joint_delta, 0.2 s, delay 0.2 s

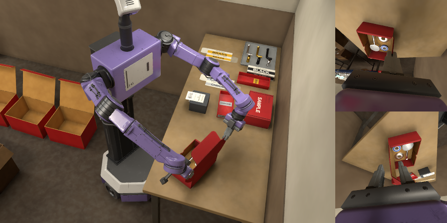R joints 116 22 28 61 13 -73 -71, 635 -192 230, -1 47 -88, -100 0 1, 40. L joints 68 25 120 58 -60 -103 -30, 635 122 193, -3 -47 -88, 100 1 -4, 2. Torso joints 825. Base. Camera 1051 -803 1440, -45 50 -74, 73 68 2

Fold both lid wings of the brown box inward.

R439472508454508501496500 L500500499500499500501498 B500500500
